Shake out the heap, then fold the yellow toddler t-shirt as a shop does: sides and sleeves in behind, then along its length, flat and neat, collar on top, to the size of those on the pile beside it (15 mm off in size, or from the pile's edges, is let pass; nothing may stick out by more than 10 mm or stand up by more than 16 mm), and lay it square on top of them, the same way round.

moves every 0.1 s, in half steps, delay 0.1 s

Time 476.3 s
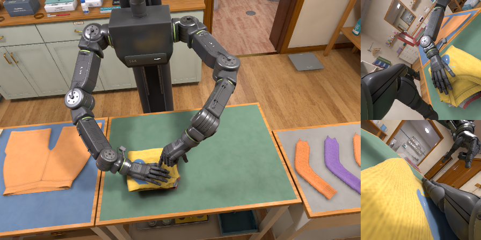C550 R460715359540591493590460483023t547587563i523619583m504625589r485618586l467602573e384668425 L483678354492598480596513525060t513510603i513413605m505463562r492466556l482467550e535640436

R459488495i500501498m500504496r500504496l500501499 L500498504
R433494488m499504495r500505495
R421498486500502500500i500501499l500499500
R433498488
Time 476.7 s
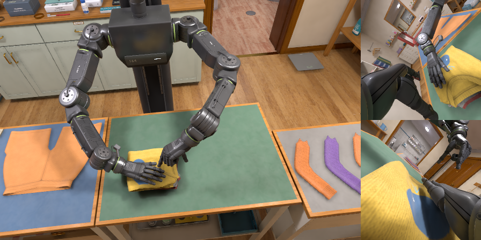C550 R454712358539592492590461482024t547587563i523620582m504628587r485620583l467602574e379666425 L483677354492598480596513525060t513510603i513413605m505463562r492466556l482467550e536640436

R462498495l500499500
Rl499503496
hold
hold
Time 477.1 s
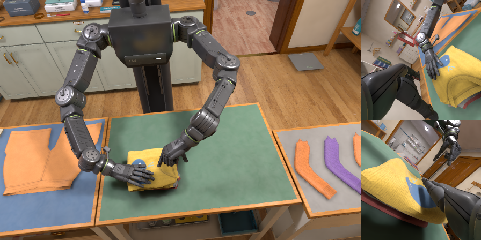C550 R445712356539592492590461482025t547587562i523620581m503629586r486622582l467599576e375666426 L483678354492598480596513525060t513510603i513413605m505463562r492466556l482467550e536640436

hold
R500498504
R500500504
R500506504
